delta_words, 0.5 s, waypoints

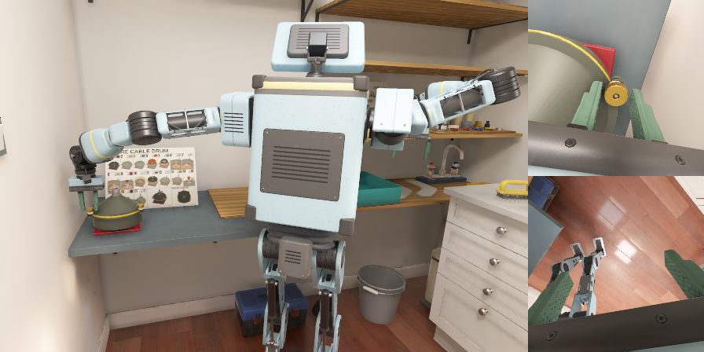R 598 242 1314, 0 100 0, 95 0 -31, 110. L -655 451 1184, 0 100 -1, -96 0 -28, 33. Base. Camera 1359, 1 25 97, 100 -3 0

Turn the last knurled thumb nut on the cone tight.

R right 0 L right 0 cw 22 close 21 B500500500
